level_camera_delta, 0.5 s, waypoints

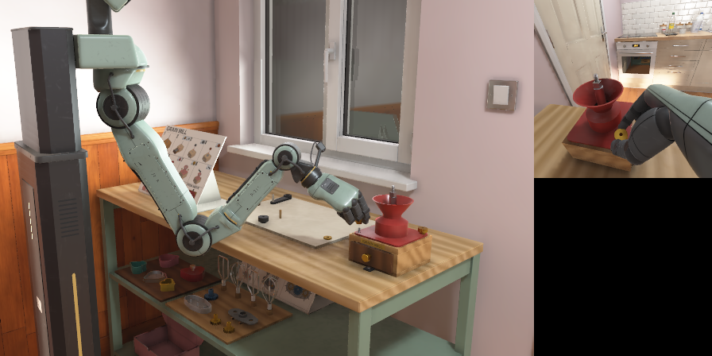R 252 446 1420, 48 79 38, 61 1 -80, 10, tips 20 35 148, 21 75 150, 8 54 76, -13 52 68. Base. Camera 573, 0 23 97, 100 0 0

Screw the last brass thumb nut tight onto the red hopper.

R501506498499501500490t501505499i501494499m500499502r500500501 B500500500
